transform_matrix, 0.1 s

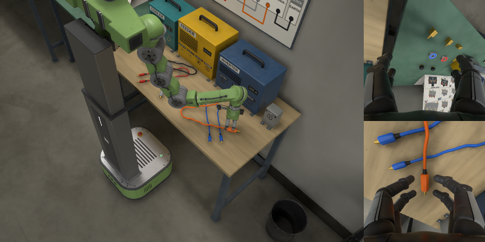R 340 -525 888, -1 0 -100, 81 58 0, 38, tips 19 -27 146, 18 27 146, -18 27 146, -18 -26 146. L 340 563 970, 27 39 -88, -47 85 23, 126, tips 18 74 147, 18 -74 147, -18 -74 147, -18 74 147. Base. Camera -579 -1094 2337, 41 43 -81, 74 -68 1
right matrix: -0.584 0.812 -0.009 0.340 0.812 0.584 0.004 -0.525 0.008 -0.005 -1.000 0.888; gripper: 0.038; thumb: 0.019 -0.027 0.146; index: 0.018 0.027 0.146; middle: -0.018 0.027 0.146; ring: -0.018 -0.026 0.146
left matrix: -0.842 -0.468 0.268 0.340 -0.352 0.853 0.386 0.563 -0.409 0.231 -0.883 0.970; gripper: 0.126; thumb: 0.018 0.074 0.147; index: 0.018 -0.074 0.147; middle: -0.018 -0.074 0.147; ring: -0.018 0.074 0.147
base: 0.000 0.000 0.000

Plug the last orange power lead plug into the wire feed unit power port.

right matrix: -0.583 0.812 -0.006 0.337 0.812 0.583 0.001 -0.520 0.005 -0.004 -1.000 0.854; thumb: 0.019 -0.028 0.146; index: 0.018 0.028 0.146; middle: -0.018 0.026 0.146; ring: -0.018 -0.026 0.147
left matrix: -0.842 -0.469 0.268 0.339 -0.352 0.853 0.386 0.563 -0.410 0.230 -0.883 0.970
